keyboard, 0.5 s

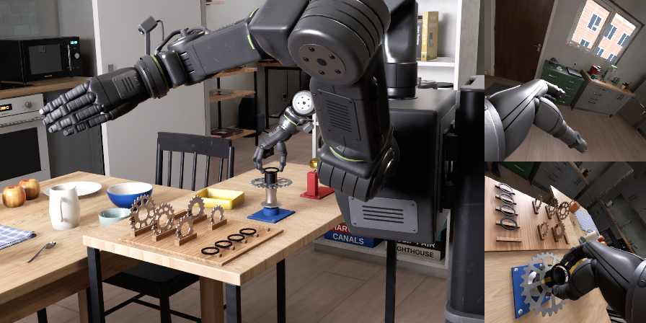R 68 440 1761, -1 100 9, -100 0 -10, 37, tips 12 14 104, 20 64 105, 5 64 105, -9 36 47, -19 35 43. L -258 143 970, -83 45 33, 37 0 93, 81, tips 13 10 103, 18 -89 104, 3 -89 105, -11 -90 102, -24 -88 86. Base. Camera 567, -1 23 97, 100 3 0

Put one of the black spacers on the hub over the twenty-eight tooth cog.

R> f3 w1 x15 thumb 0 -3 1 index 0 1 1
